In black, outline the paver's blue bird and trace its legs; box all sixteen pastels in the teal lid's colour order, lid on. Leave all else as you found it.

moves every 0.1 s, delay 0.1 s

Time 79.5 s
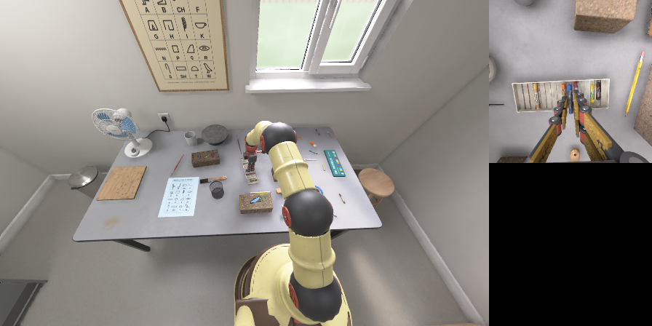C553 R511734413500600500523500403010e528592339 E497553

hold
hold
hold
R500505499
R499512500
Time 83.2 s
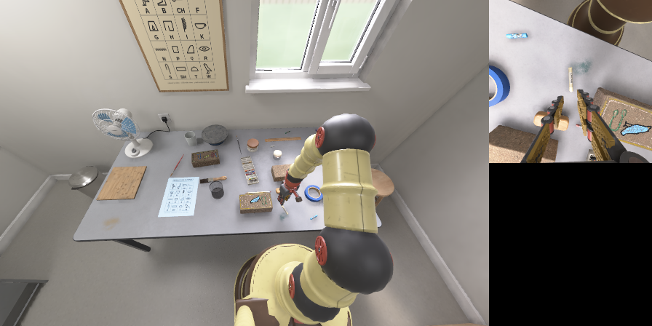C553 R559730353500600500410501456030e555564312 E497553

R500499499
hold
hold
R500499500
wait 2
R502502495
R504507490
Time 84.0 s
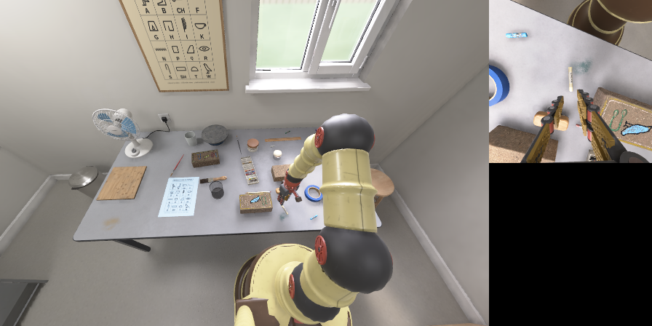C553 R559730353501600500410501456030e555565313 E497553

R508515483500501501500
R510520479
R508522482
R504520490500500499477
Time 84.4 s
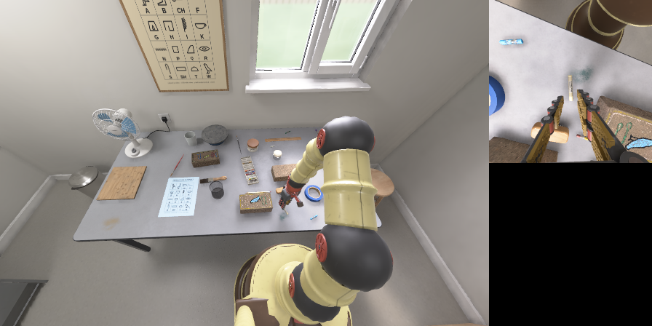C553 R562738346499600500410500456030e559570315 E497553

R502515496
R501508499500500500500
R500503499
hold
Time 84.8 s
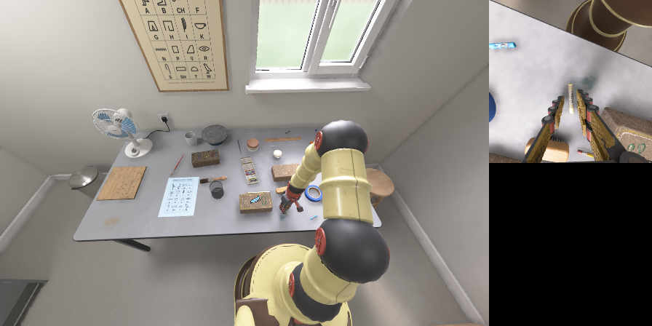C553 R563743345500600500410500456022e559573318 E497553

hold
hold
hold
R499491501500500500497
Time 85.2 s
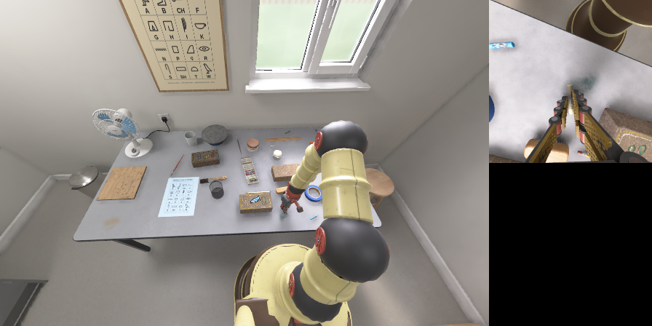C553 R563744345500600500410500456010e559574318 E497553

R497483505500499500497
R490471516500496500497
R483464525500491500497
R476460538500486500497
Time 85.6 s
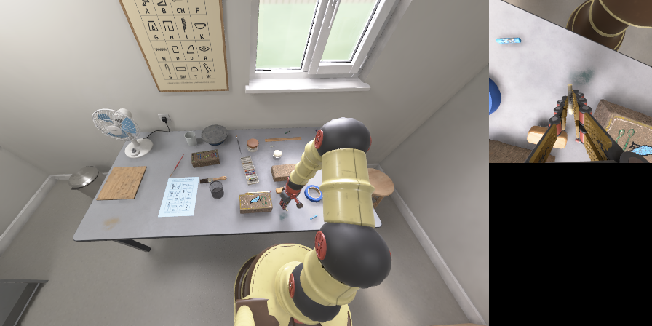C553 R559734351500600500413500451010e555567314 E497553

R471462544500481500500
R467472552500477501500
R465485555500475501500
R464498557500473501500
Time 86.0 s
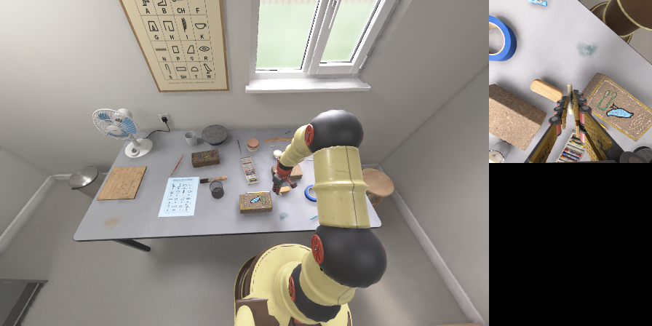C553 R546722371501600499432500427010e547564317 E497553

R464504558501472501500
R464508556501471501500
R464509556501471501500
R464510556501471501500
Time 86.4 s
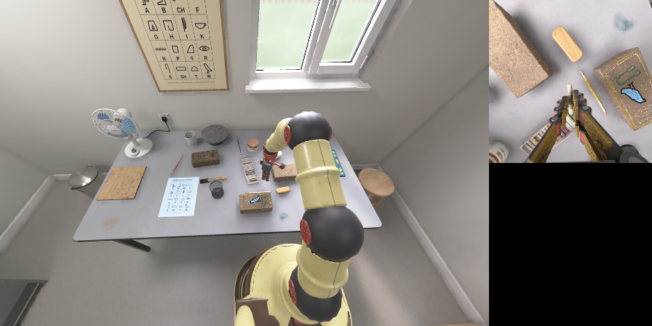C553 R531726395501600499467499406010e539576328 E497553

R465510556502472501500
R466511555502474501500
R467511553502477502500
R470509548501481501500
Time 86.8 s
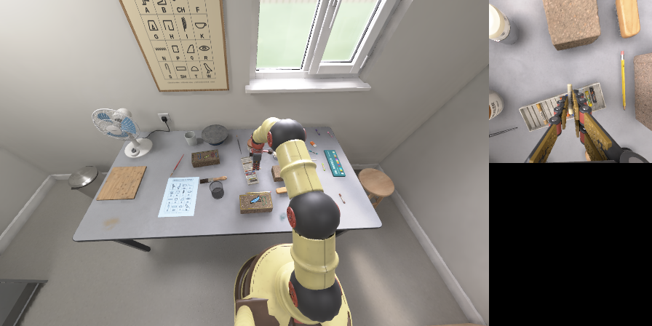C553 R519730415501600499500499400010e533587337 E497553

R474508542501485501500
R479506533502489501500
R484504525502492501500
R490502517502495501500
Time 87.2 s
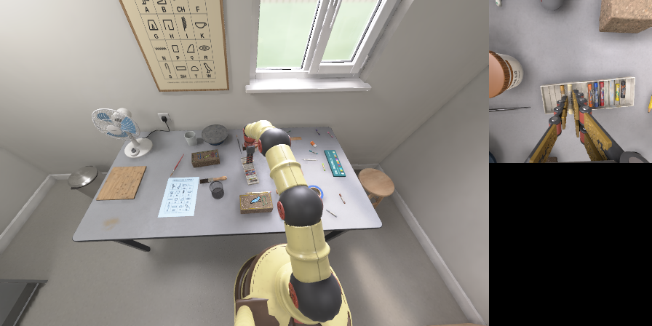C553 R508733431501600499520499402010e527603345 E497553

R495500510
R499500504
R500498501500500500500
R501498499500500500497
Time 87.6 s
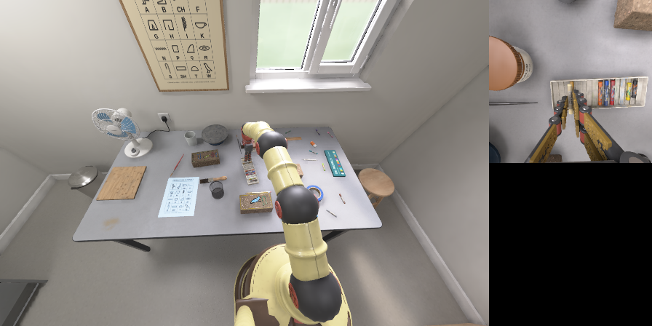C553 R506734435500600500523500403010e526609348 E497553

R501498499500500500497
hold
R501498499500500500497
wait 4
R502498498
hold
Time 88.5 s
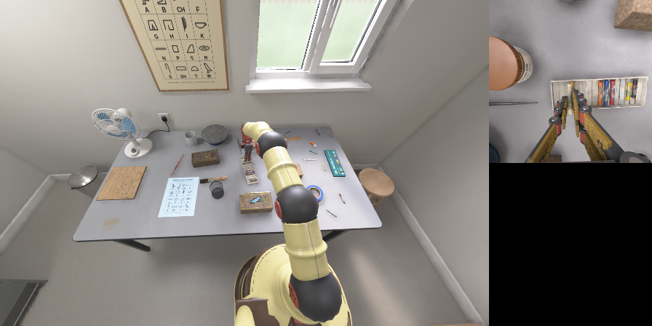C553 R506734435500600500523500403010e526609348 E497553

hold
hold
R499499506
R497501514
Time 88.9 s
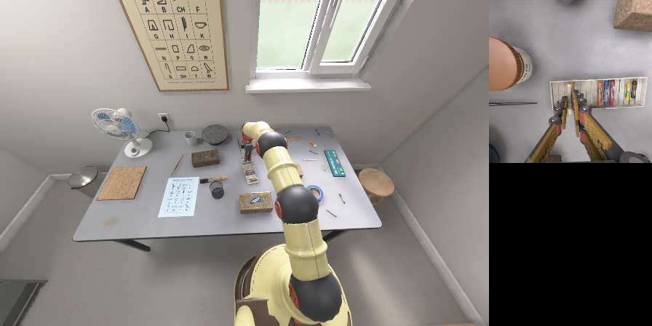C553 R506734435500600500523500403010e526609348 E497553

R495505521500500501497
R495509521
R497509514
R500507505501500500510
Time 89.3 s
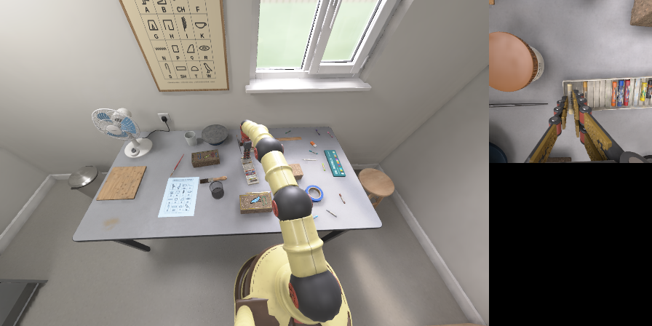C553 R504737444500600499523499403010e525620351 E497553

R501502499501500500505
hold
hold
hold
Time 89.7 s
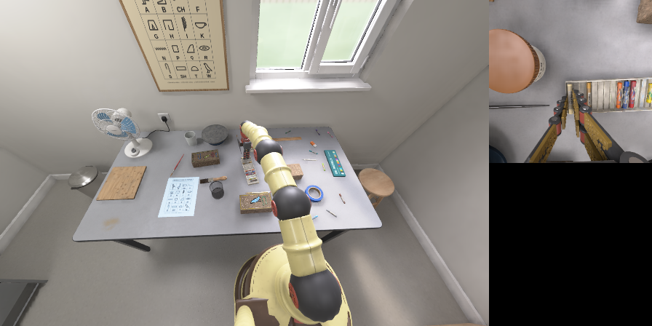C553 R503739444500600500523500403015e525623352 E497553

R501499499
hold
hold
hold
R504491495
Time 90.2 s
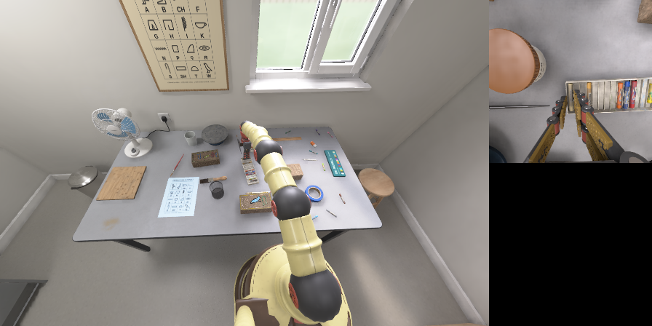C553 R503739444500600500523500403015e525623352 E497553

R508484490501500500515
R518478479501499500500
R528478465
R538480453499498500500
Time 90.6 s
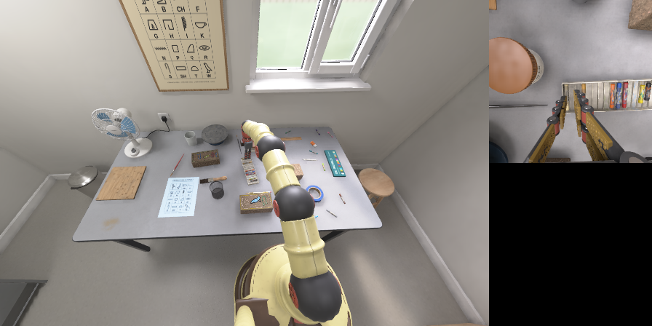C553 R507735440500600501523501403015e527614349 E497553

R543482447499498500500
R545484445499497500500
R545484445499497500500
R545485445499497500500
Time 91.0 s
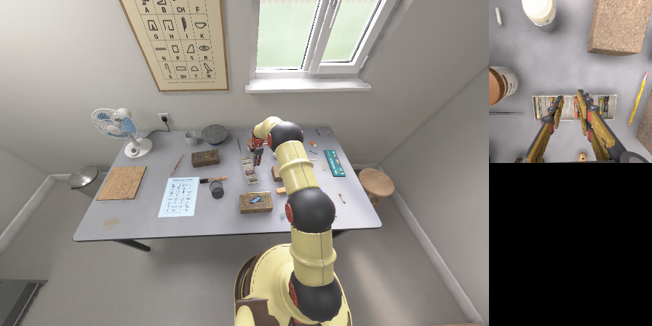C553 R525727418499600501527501404030e538586337 E497553

R546485445499497499500
R546489444499496499500
R546493444499496499500
R546498443498496500500
